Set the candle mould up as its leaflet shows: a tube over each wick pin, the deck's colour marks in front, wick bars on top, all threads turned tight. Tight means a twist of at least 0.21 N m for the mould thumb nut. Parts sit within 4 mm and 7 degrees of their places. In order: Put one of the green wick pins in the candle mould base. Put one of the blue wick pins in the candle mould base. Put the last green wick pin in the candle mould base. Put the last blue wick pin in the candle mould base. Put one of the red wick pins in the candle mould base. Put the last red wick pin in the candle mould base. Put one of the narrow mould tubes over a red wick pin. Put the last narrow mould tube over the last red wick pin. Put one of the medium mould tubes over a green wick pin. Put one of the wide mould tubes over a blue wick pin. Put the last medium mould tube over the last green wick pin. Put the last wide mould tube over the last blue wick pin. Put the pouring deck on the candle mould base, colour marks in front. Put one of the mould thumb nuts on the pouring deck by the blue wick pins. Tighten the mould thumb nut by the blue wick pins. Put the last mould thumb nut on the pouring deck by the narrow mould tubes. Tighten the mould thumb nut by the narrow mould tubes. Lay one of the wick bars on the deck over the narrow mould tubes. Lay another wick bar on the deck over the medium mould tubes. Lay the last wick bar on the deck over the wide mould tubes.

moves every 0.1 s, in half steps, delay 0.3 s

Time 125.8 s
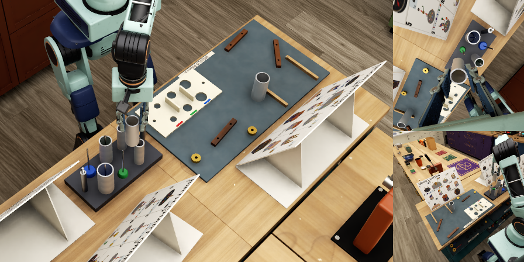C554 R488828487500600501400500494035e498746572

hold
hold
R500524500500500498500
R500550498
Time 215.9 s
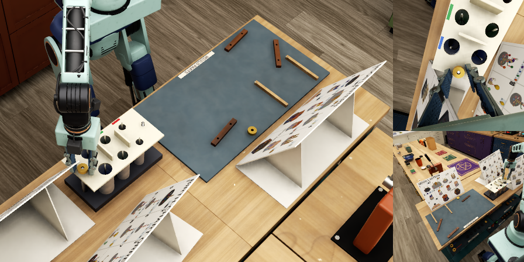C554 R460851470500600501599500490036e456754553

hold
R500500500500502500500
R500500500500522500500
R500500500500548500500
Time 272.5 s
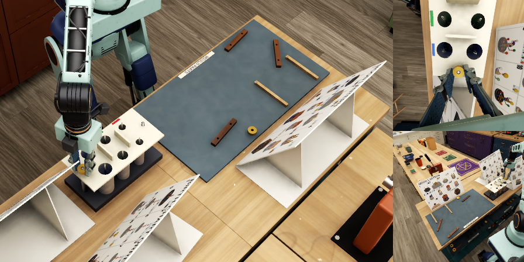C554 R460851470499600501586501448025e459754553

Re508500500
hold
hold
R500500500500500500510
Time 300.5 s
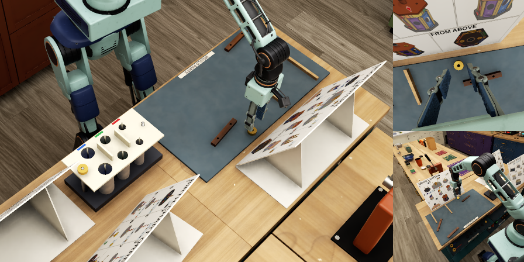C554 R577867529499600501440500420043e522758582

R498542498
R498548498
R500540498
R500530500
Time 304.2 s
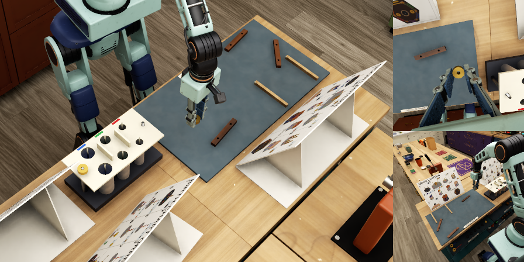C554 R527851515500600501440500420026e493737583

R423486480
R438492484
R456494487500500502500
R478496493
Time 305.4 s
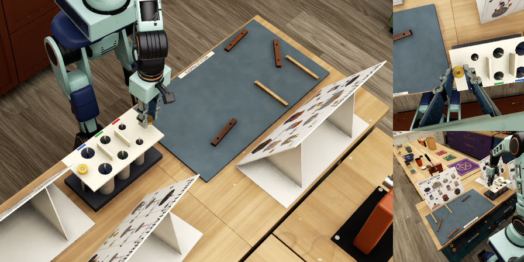C554 R498845509499600501440500420026e482733583

R500516500
R498514500
R500514500
hold
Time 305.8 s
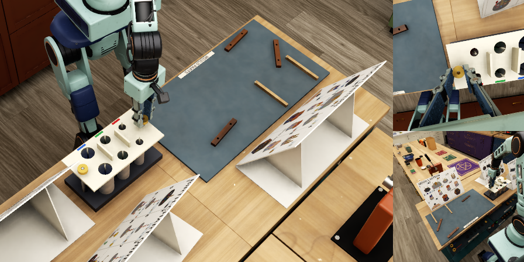C554 R496849510499600501440500420026e482733582

R500502500
hold
hold
R500502500500542498500
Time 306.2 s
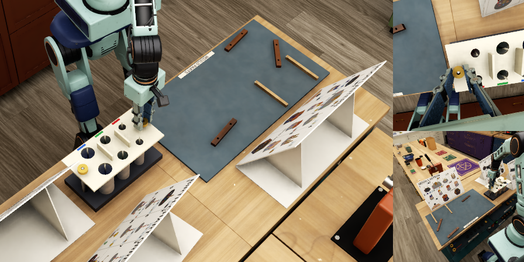C554 R496851510499600501440500420026e483734582

R500502500500586500500
R500500500500604500500
R500500500500602500500
R500500500500602500500
R500500500500604502500e532508507
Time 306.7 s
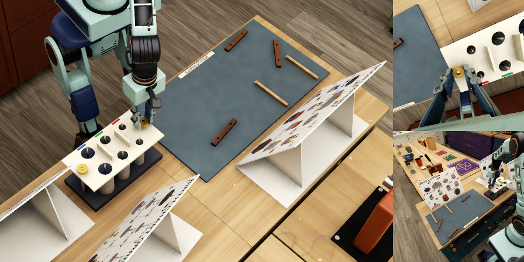C554 R496851510500600501412500452025e485734582

R500500500500602502500
R500500500498602502500
R498500500498600500500
R498500500500602500500
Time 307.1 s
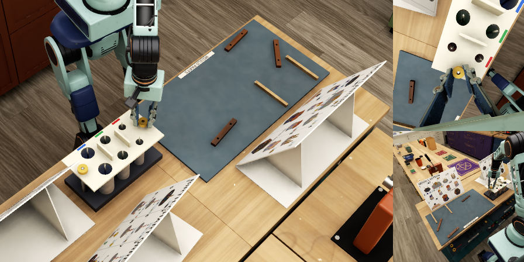C554 R496851510500600501404499528025e491736584

R498500500500602500500
R498500500500600502500
R498500500500602502500e540516507
R498500500500602502500
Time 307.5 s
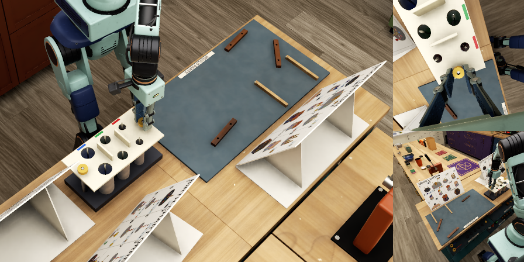C554 R497851510500600501451499587025e497737585

R498500500498602502500
R498500500498604502500
R498500500500602502500
R498500500500602502500
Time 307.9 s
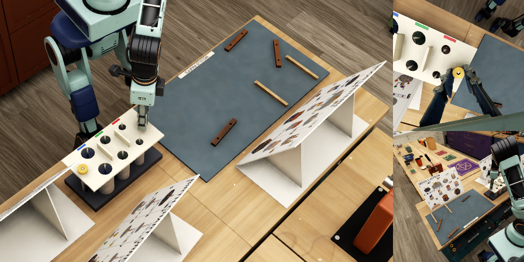C554 R497851510500600501526499597025e504741587

R498500500500604502500
R498500500498604502500
R498500502498602502500
R498500500500594502500e542536503
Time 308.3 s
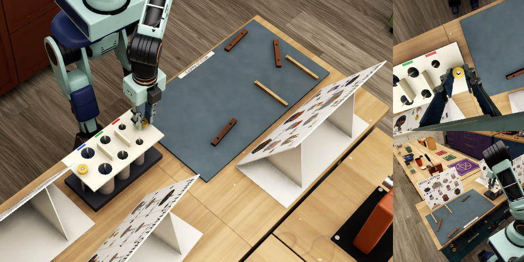C554 R497851510500600501587500550025e512746588

R498500500500560502500
R498500500500520502500
hold
hold
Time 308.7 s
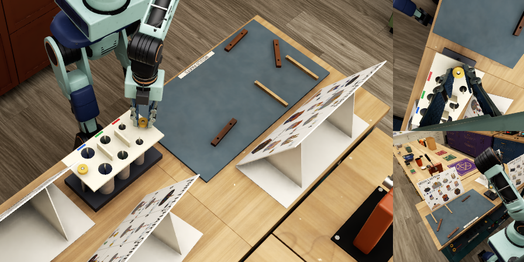C554 R497851510500600501598500481025e520752589

R498500500500500500511
hold
hold
hold
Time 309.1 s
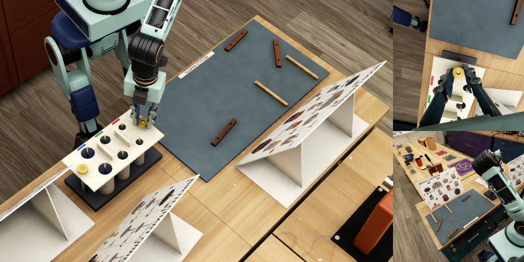C554 R497851510499600501597501477025e520752589

R502502502500492500500
R500500502500454500500
R500500500502414500500
R500498498502394500500
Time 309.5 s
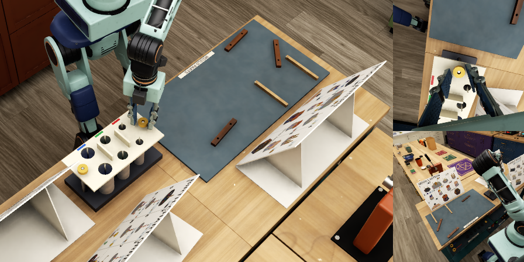C554 R496851510499600501597501478037e520751589

R502500498500390500500
R500498500500392498500e464474497
R500498500502392498500
R500500500500392500500
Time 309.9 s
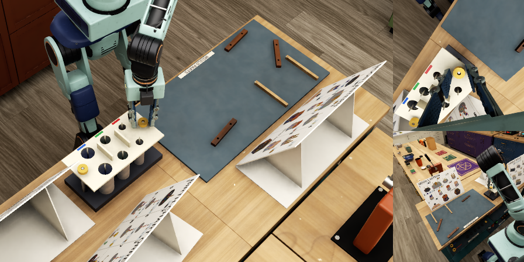C554 R496851510499600501591500540037e512745588

R500500500500392500500
R500500502500394500500
R500500500500394498500
R500500500502392498500
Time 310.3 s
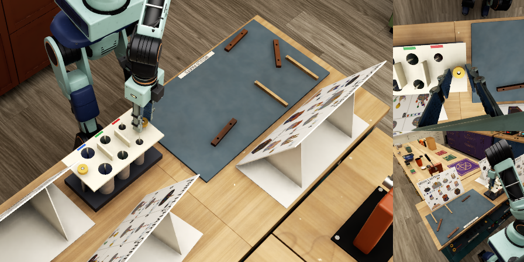C554 R496851510499600501532499595037e504740586

R500498500502392500500
R500500500500392500500
R500500500500392500500
R500500500500392500500
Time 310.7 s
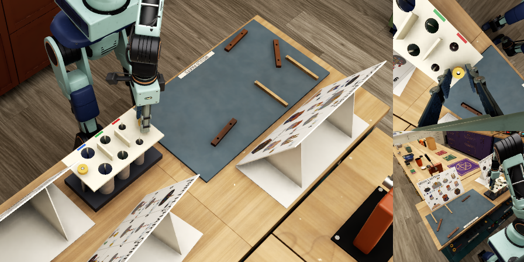C554 R496851510500600501453499588036e496737585

R502500500500392498500
R500500500502394498500
R500500500500392500500e482496493
R500500500500390500500
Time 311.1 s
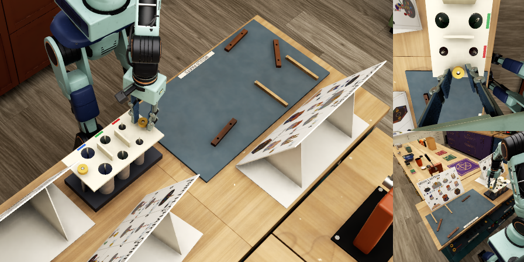C554 R497851510499600501403499525037e489735583

R500500500500390500500
R500500500500394500500
R500500500500392500500
R500500500500394498500
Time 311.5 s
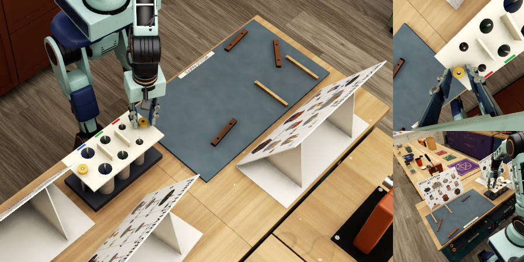C554 R497851510499600501416500446037e485734582

R500498500500392498500
R500500500500392500500
R500500500500390500500
R500500500500392500500
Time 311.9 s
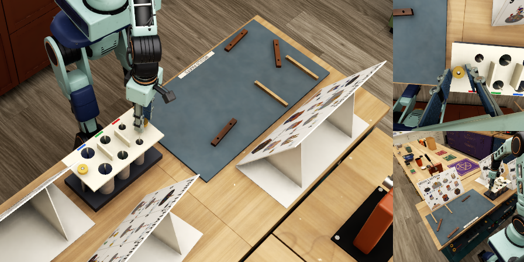C554 R496851510500600501481501402036e479733581

R500500500500400500500
R500500500500438500500
R500500500500476500500
hold
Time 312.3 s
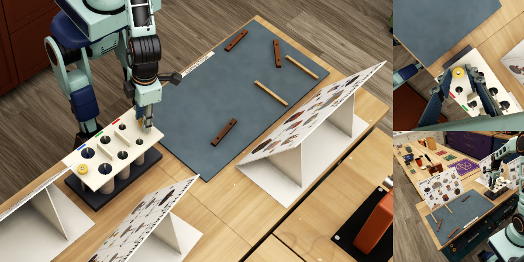C554 R496851510500600501559501419036e475733579

hold
R500500500500502500483
hold
hold
